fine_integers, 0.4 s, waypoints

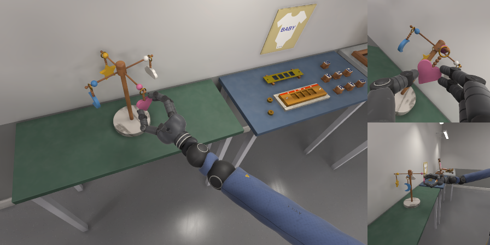R 738 -67 245, 59 81 0, 67 -48 56, 47, tips 0 -35 176, 15 35 178, -15 33 178. Base. Camera 247 -264 862, 59 7 -80, 21 -98 6
73847,-6729,24543,-14834,-14368,-20285,4694,0,-3512,17615,1517,3518,17804,-1517,3348,17787,0,0,0

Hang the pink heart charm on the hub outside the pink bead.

72608,-5809,24477,-15927,-13802,-20920,3236,0,-2463,17373,1517,2580,17633,-1517,2576,17640,-5,-1,1
